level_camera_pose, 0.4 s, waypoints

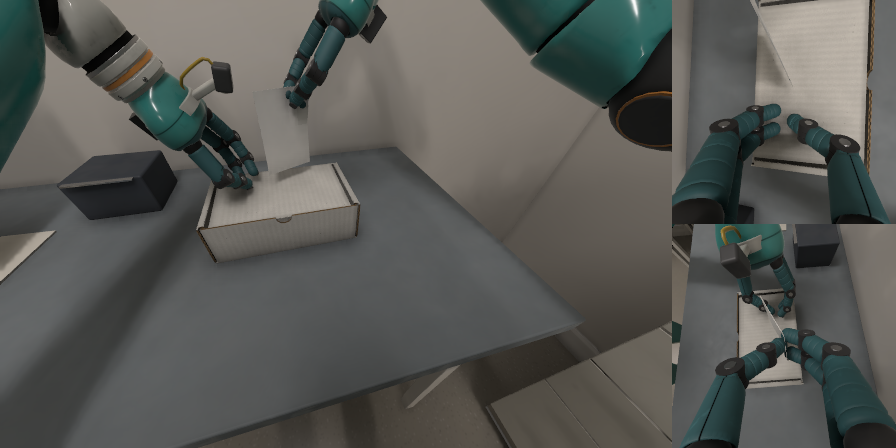R -53 73 346, -58 80 -12, -21 0 98, 0, tips 0 -5 145, 12 5 147, -12 8 146. L -143 177 309, 37 88 29, 23 21 -95, 6, tips 0 12 145, 12 -11 147, -12 -11 146. Base. Head -14 42. Camera 1024, 0 67 74, 100 0 0
R487518337442580488479500598000t500500500i500500500m500500500 L464544327537588529523521405006t500500500i500500500m500500500 B500500500 E500500

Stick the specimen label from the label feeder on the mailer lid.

R487519336440580495481492598000t500519489i500482491m500486494 L463544327537589528524520405012t500503501m500495503
